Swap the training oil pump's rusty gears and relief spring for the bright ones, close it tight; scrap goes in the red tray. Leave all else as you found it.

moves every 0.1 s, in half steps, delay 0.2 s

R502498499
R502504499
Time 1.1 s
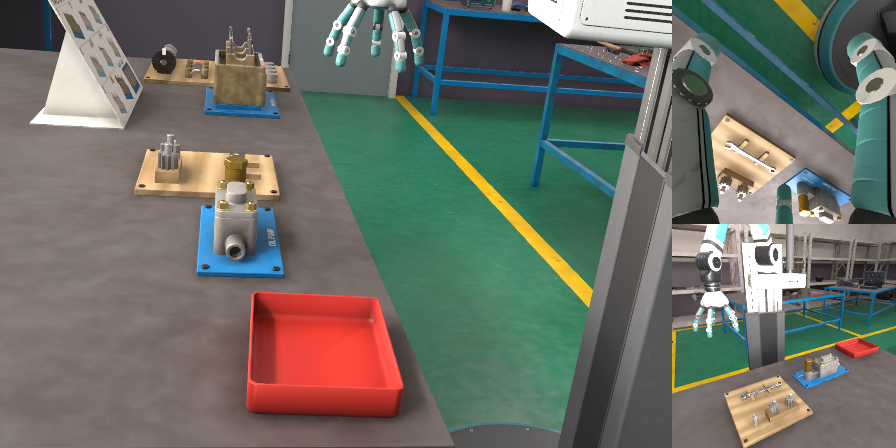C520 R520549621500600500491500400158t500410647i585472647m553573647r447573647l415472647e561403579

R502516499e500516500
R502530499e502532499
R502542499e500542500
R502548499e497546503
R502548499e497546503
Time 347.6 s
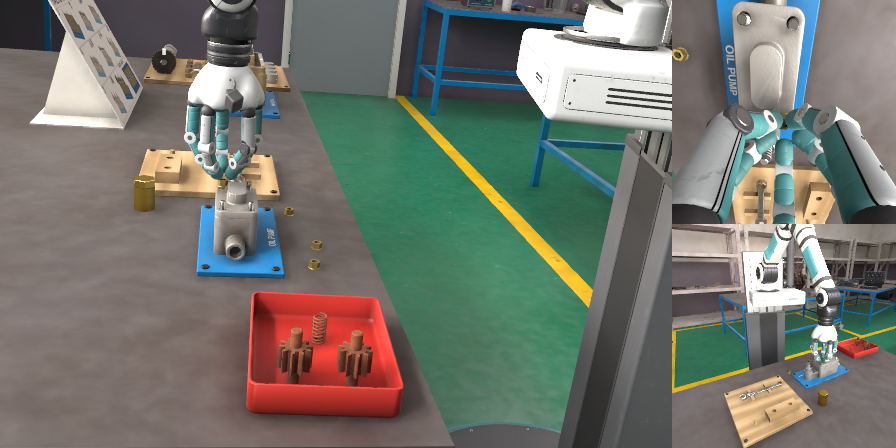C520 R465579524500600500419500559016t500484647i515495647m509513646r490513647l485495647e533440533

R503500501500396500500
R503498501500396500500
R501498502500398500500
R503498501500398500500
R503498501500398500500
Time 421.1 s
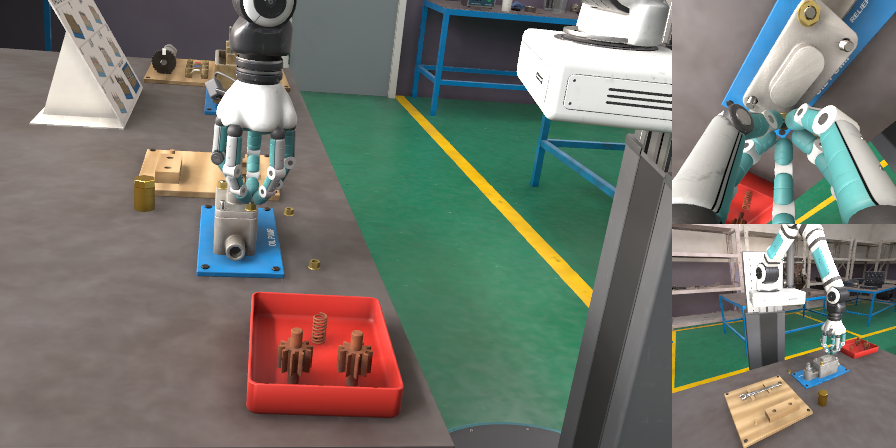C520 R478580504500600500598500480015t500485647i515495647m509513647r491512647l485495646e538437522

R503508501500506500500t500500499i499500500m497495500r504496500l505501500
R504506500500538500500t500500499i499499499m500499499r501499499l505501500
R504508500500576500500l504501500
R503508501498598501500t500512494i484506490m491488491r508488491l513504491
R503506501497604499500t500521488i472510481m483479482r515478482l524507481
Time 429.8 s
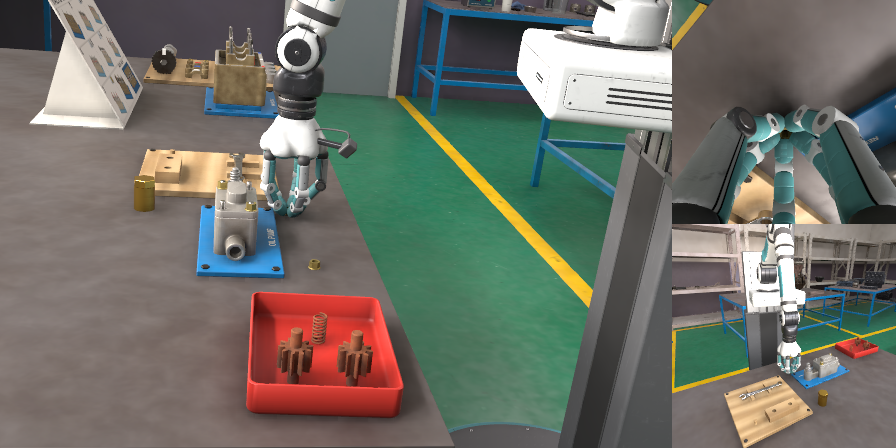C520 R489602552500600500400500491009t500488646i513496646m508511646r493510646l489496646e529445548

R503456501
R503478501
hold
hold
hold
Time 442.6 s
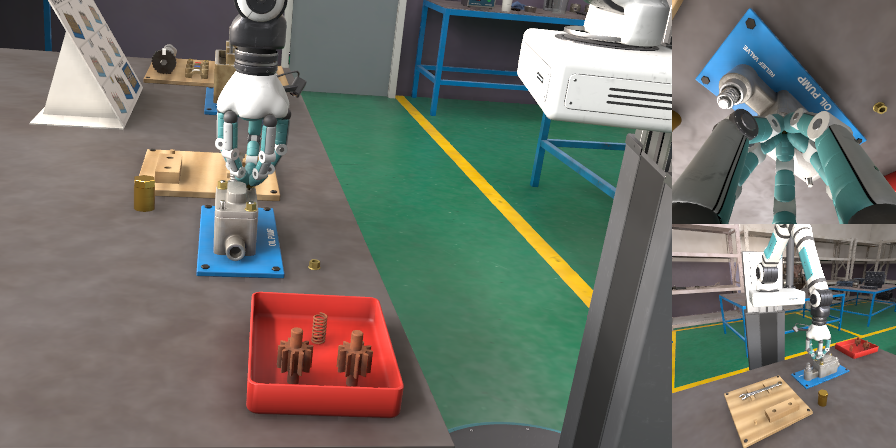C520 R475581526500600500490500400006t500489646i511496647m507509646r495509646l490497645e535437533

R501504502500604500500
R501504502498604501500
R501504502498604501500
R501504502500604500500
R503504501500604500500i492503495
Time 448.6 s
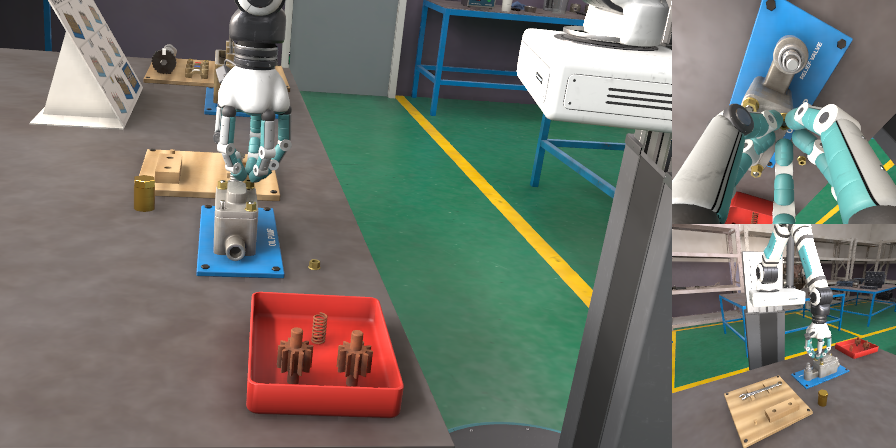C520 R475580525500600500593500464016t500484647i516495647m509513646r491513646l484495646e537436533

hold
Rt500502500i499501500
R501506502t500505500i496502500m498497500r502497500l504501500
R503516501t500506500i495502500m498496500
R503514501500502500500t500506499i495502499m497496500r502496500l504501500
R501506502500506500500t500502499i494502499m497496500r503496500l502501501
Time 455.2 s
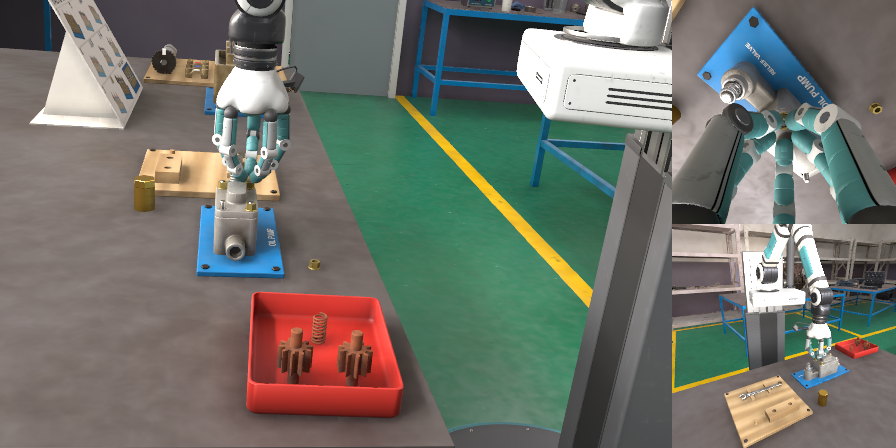C520 R475580525500600500513500401016t500484646i515495646m509513647r490513646l485495647e536436533

R503498503501398502500
R503498501500398500500
R501498502500416500500
R501498502500456500500
hold
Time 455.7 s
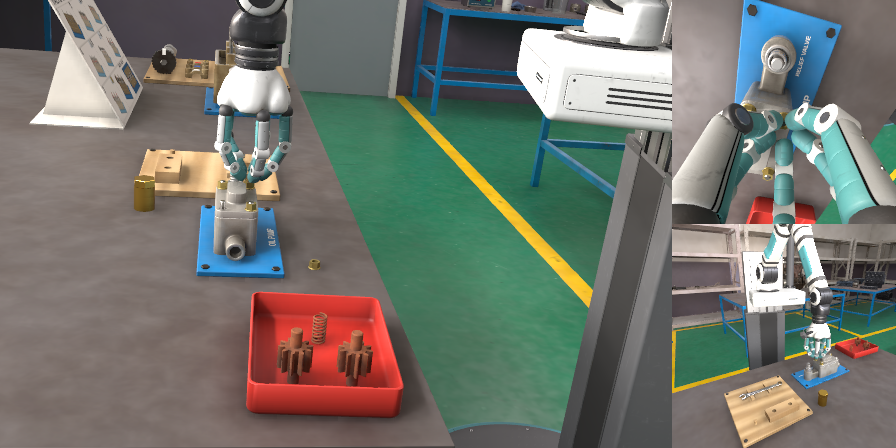C520 R475580525500600500589500454016t500484646i515495646m509513647r490513646l485495647e537436533

hold
R503510501t500501500m499498499r500499500l501500500
R503520501t500505500i496501500m497495499r502496500l505501500
R503514501500502500500
R501506502500512500500t500505500m497496500r503496500l501501502
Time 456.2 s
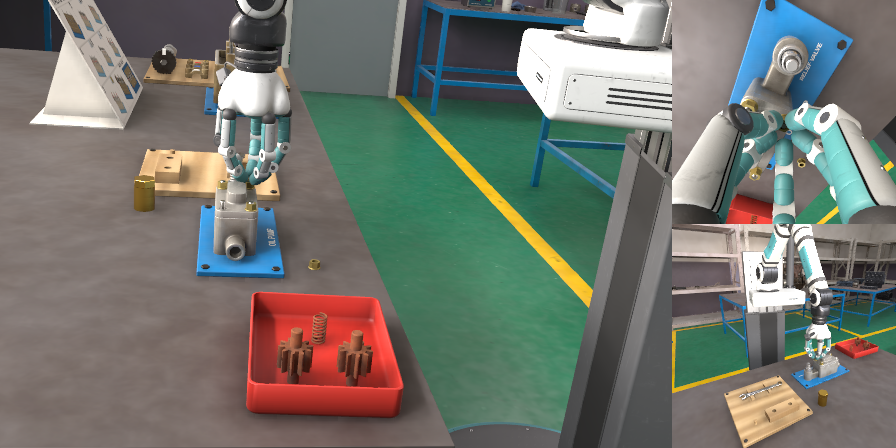C520 R475581525500600500593500464015t500485647i515495646m509512647r491513646l488496645e536437533

R503504501500546500500t500506500i496502500m500501500r503496500l501501502
R503504501500582500500t500501499i495502500r504495499l502501501
R503504501500600500500i500501500r504494499l498499501
R504504500500604500500t500505497i496502497m496496497r503495497l503500498
R504504500500604500500t500510496i491504494m493491495r505491494l508502495
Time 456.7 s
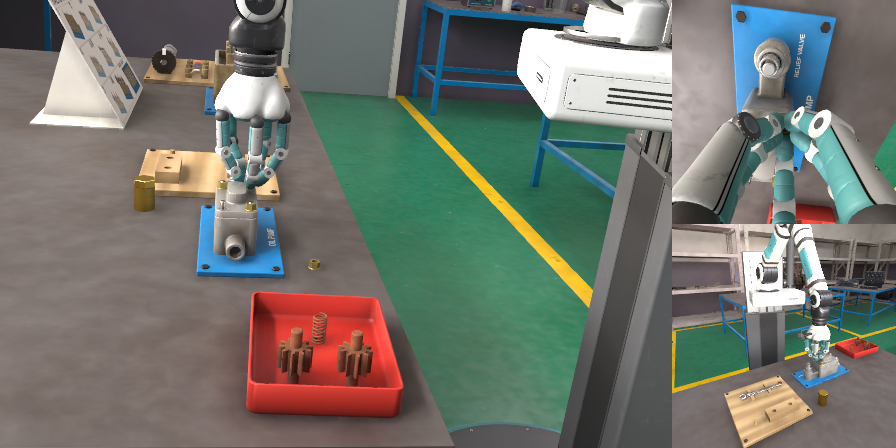C520 R475582526500600500570500429010t500488648i512496648m509511647r493511648l491498647e535437533

R503506501500604500500m493492495r502492494
R503506501499606498500r502492495
R503506501499606498500i493503496r502493496
R503506501500604500500
R504506500500604500500i492503496
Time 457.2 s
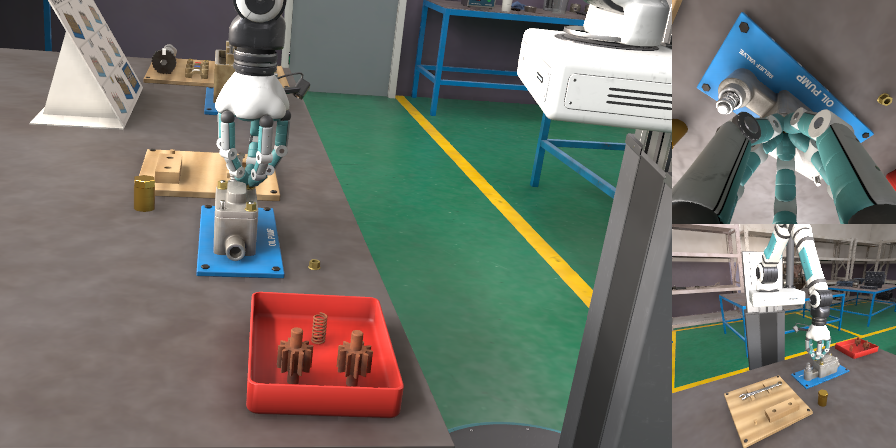C520 R475582526500600500481500402005t500489648i511496646m508508646r496509646l491498646e535438533

R504506498498604501500
R502506499498604501500
R502506499500604500500i493503496
R502506499500604500500
R502508499500604500500
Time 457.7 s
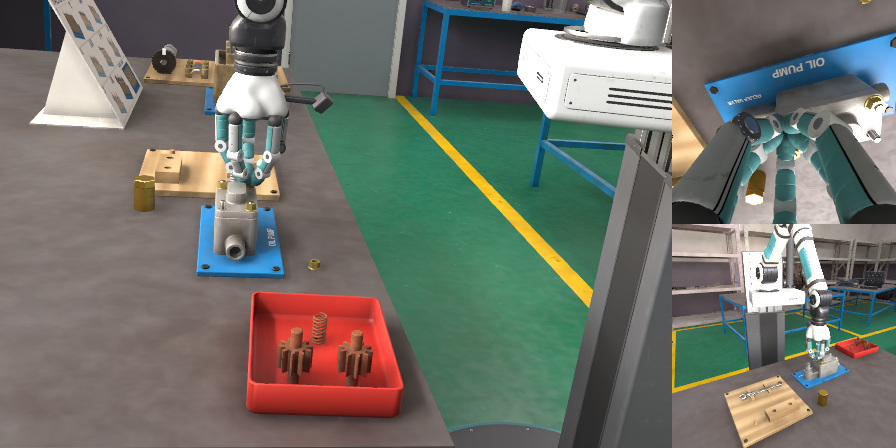C520 R475582526500600500408500460005t500489648i510496646m508508646r496509646l491498646e535437533

R503508501498604501500
R503508501498604501500
R503508501500606500500
R503508501500606500500
R501508502498604501500
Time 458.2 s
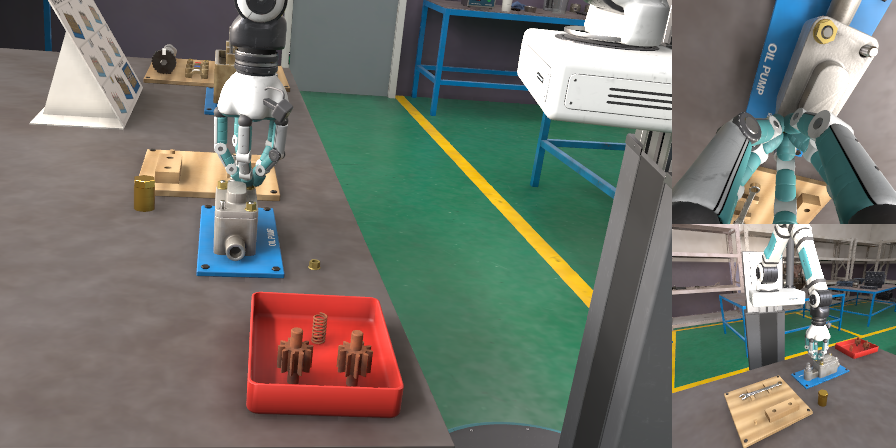C520 R475582526500600500415500553005t500490648i510496646m508508646r496509646l491498646e535437533

R501508502498604501500
R503508501500604500500t500502499i500501501m499502501r499498501l500499501
R503508501500604500500i501500500r501495501l504500501
R503508501500604500500i501500500m499501500r502494502l504500502
R503508501500604500500r500496500l505500503
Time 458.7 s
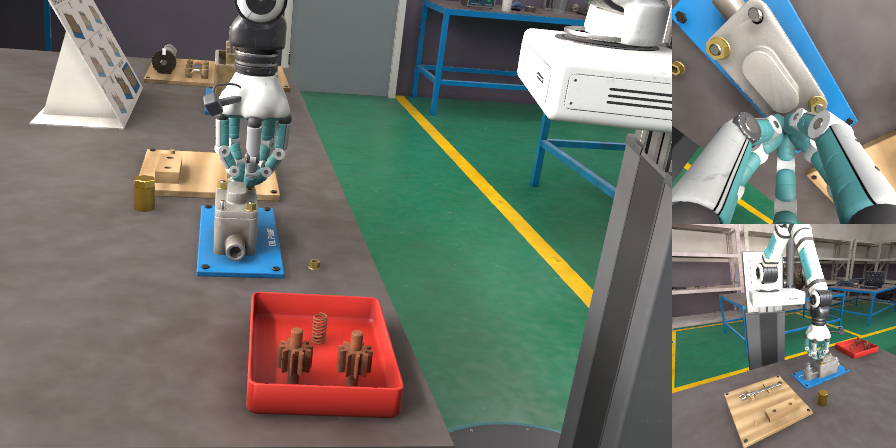C520 R475582526500600500496500600007t500489648i511496647m508509647r496510647l491499646e535437533

R501510502500604500500t500507497i493502497m494494496r503490494l508501499
R501512502500604500500t500508495i491503495m492492494r505488491l507501494
R501514502500604500500t500509495i490503495m492491494r505486491l507500492
R499512503501584502500t500509495i490503495m492491494r506485491l508500493
R502510504501544502500t500509495i490503495
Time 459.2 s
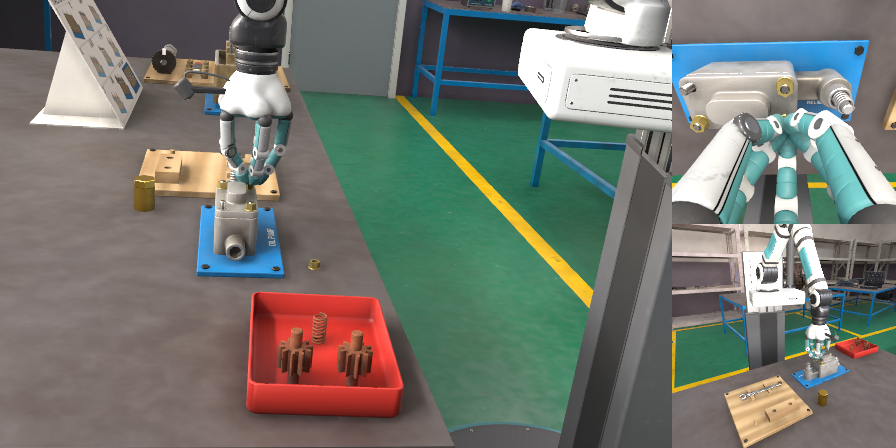C520 R475581525500600500580500560006t500490647i510497646m508509647r496511649l494500647e536437533

R503508503500514500500t500510495i489504494m492490493r508485490l511501493
Rt500511494i488504493r509484489
Rt500512494i487505493m491489492r509483489l513502492
R503504501t500510494i488504493m492490493r508484490l512502493
R503492501t500504496i495502496m496495496r504491493l505500496
R503484503500480500500t500497498i502499499m501502499r498500497l496497499
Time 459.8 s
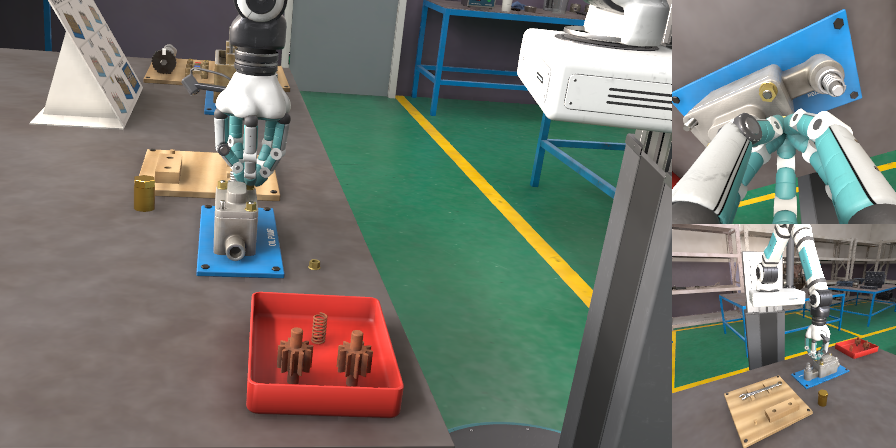C520 R475582525500600500594500535004t500491647i509497646m507508646r496510648l493499646e535437533

R503486503500440500500t500494499i506498500m503505500r495503498l492496500
R503494501500410500500i505499501l492497501
R501500502500400500500m501503501
R501500502500398500500l497499501
R502498504498396501500
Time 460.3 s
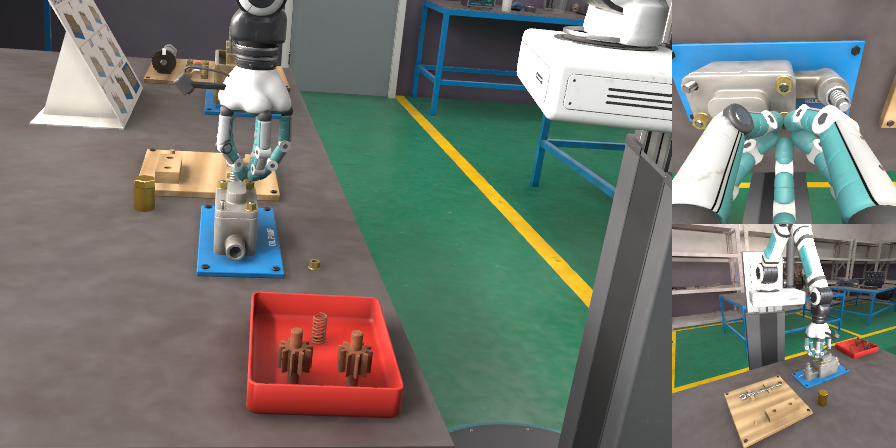C520 R475580525500600500566500575014t500485646i514495646m509512646r492512646l486496646e537436533

R501498502498396501500
R501498502500398500500
R503498501500398500500
R503498501500398500500
R501498502500398500500
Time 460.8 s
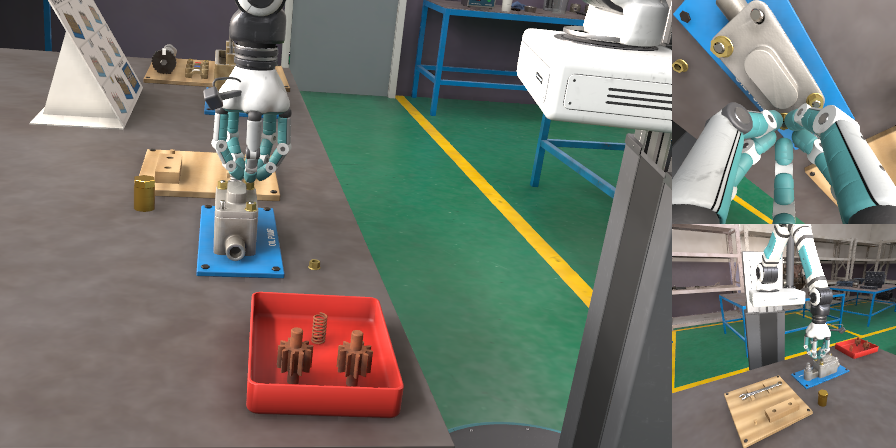C520 R475580526500600500476500597016t500484646i515495646m509513647r491513646l485495646e537436533

R501500502500396500500
R501500502500396500500
R503498501500398500500
R503498501498398501500
R503498501498398501500
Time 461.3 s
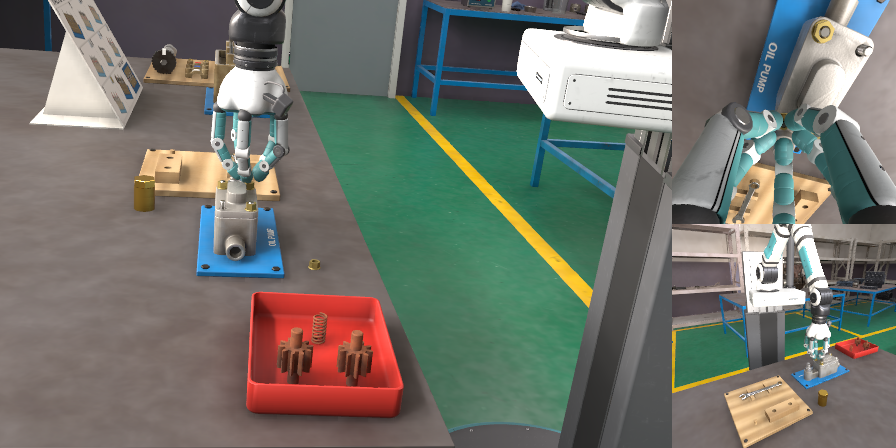C520 R475580526500600500406500535016t500484646i515495646m509513647r491513646l485495646e536436533

R501498502500396500500
R501498502501396502500
R503500501500398500500
R503498501500398500500
R502498499500398500500
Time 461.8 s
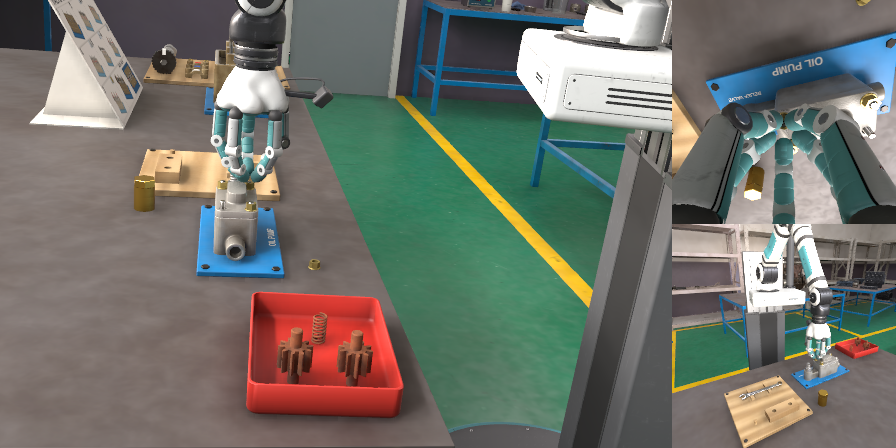C520 R475580526500600500419500442016t500484646i515495646m509513647r491513646l485495646e537436533

R503498501500396500500
R503500501501396502500
R501500502501398502500
R503498501500398500500
R503498501500398500500
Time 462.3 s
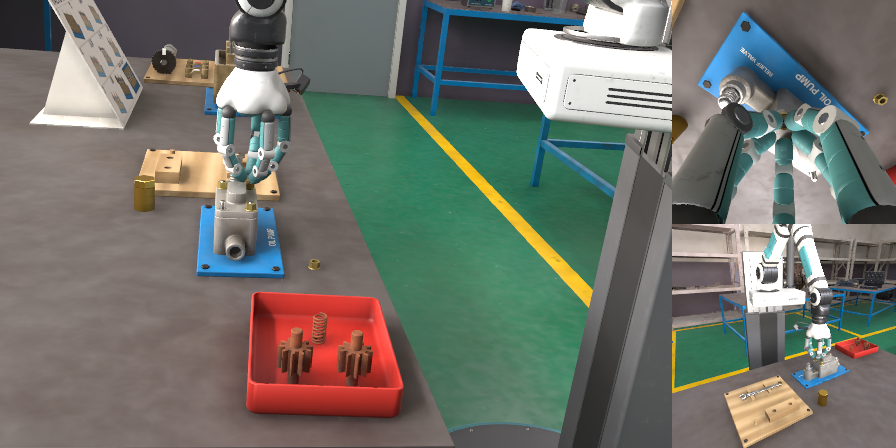C520 R475580525500600500502500400016t500484646i515495646m509513647r491513646l485495646e536436533

R503498501500398500500
R503498501500396500500
R503498501500400500500
R503498501500432500500
hold
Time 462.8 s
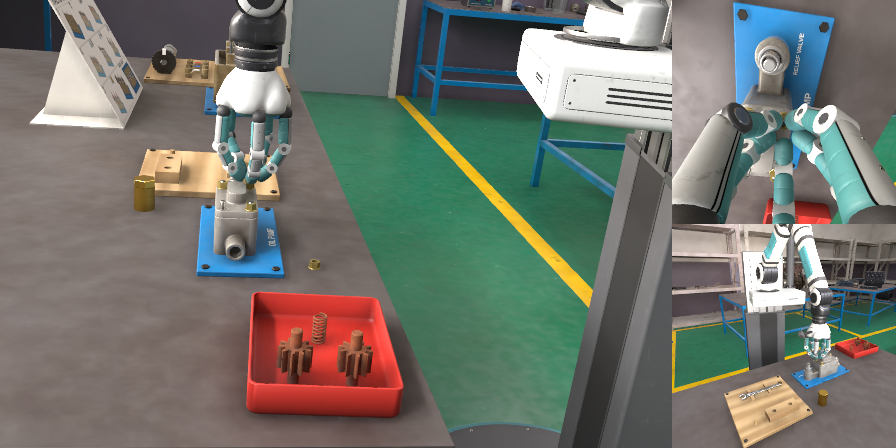C520 R475580525500600500584500445016t500484646i515495646m509513647r491513646l485495646e536436533

R502498504498496501500
hold
R501498502500500500500
hold
R503500501i499500500m499499500l501500500
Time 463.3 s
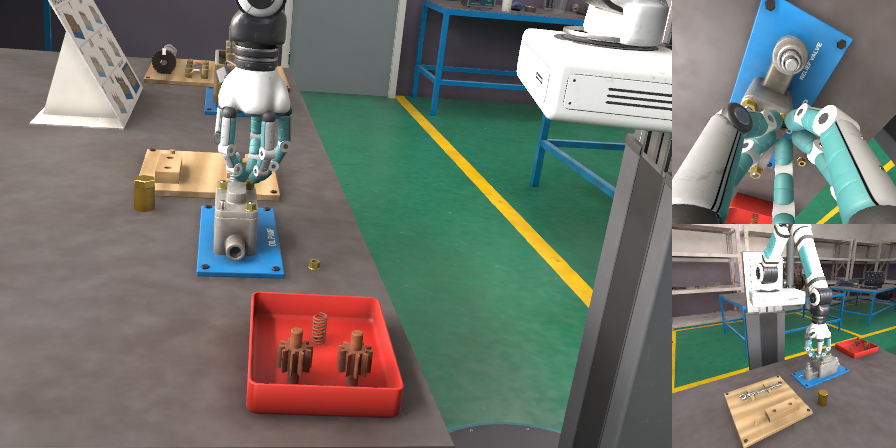C520 R475580526500600500593500464016t500484646i515495646m509513647r491513646l485495646e536436533

R503508501t500504500i496501500m497496500r503497500l504501500
R503520501r503496500
R503518501500502500500t500504500i495502500m497495500l503501501
R503510501500506500500t500505500i497501500r503496500l501501502
R503510501500538500500t500505500i500500499m499499499r503495499
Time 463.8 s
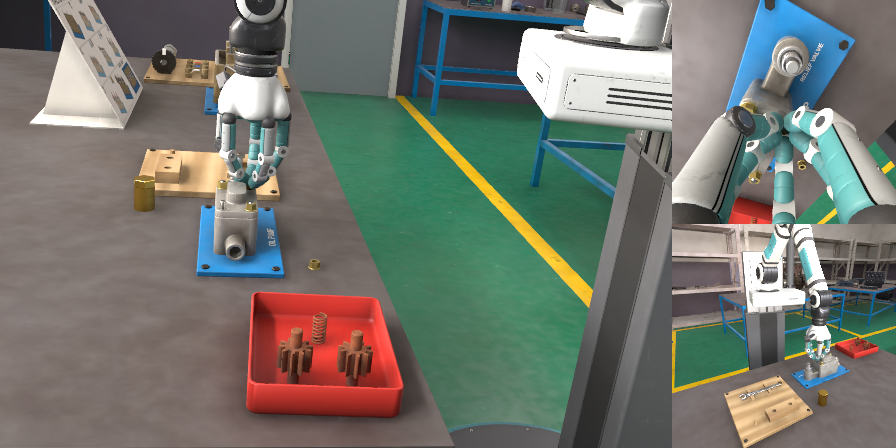C520 R475582525500600500593500464010t500487646i512496647m508511647r492511647l492497644e535438533

R503510501500578500500t500506500i500500499r504494499l502500502
R503510503500598500500t500500499r500498498l503500502
R505508502499602498500t500507496i492503496m493492495r505491494l506501496
R505508502499604498500t500508495i490504495m491491494r503489494l508502494
R505510502499604498500r500491497
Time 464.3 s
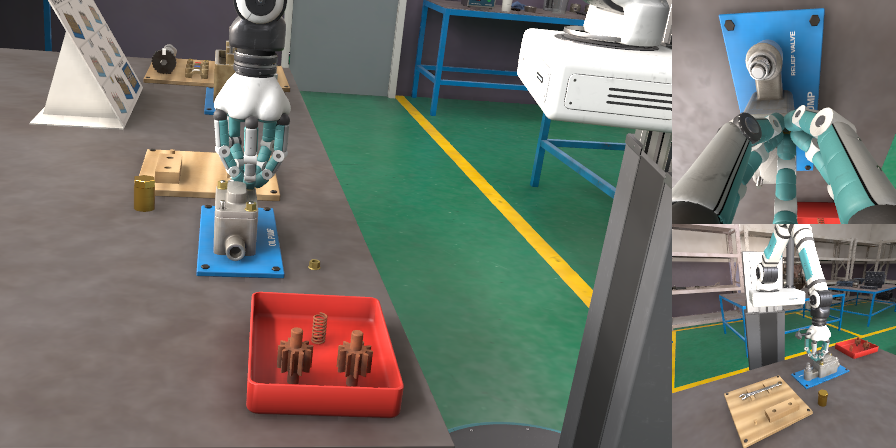C520 R474582525499600500558500419009t500488648i513495647m510510648r496511648l491498648e535438533

R504510500500604500500l506504495
R504510500500604500500r503493496l505503497
R504510500499604498500
R503510501499604498500
R503512501499604498500
